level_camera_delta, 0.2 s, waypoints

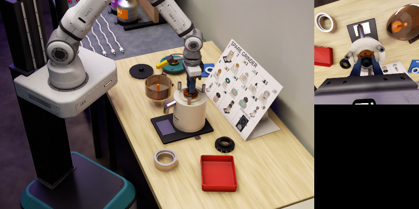R 138 1138 1459, 0 100 0, -22 0 98, 31. Base. Camera 1343, 0 64 76, 100 0 0

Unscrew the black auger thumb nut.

R500500500500506500500 B500500500
